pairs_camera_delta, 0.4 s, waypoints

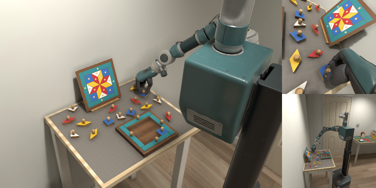R 11 -12 1492, -4 80 61, -100 -3 -2, 2, tips 15 32 124, 16 56 125, 6 43 72, -9 40 64, -21 39 58. Camera 923, 3 -80 -61

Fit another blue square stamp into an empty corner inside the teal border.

position x=+1 y=-23 z=-19 grip=-2 thumb thumb_x=+0 thumb_y=+7 thumb_z=-2 index index_x=+1 index_y=-7 index_z=-2 middle middle_x=+0 middle_y=+0 middle_z=-4 ring ring_x=+0 ring_y=+0 ring_z=-4 little little_x=+0 little_y=+0 little_z=-3
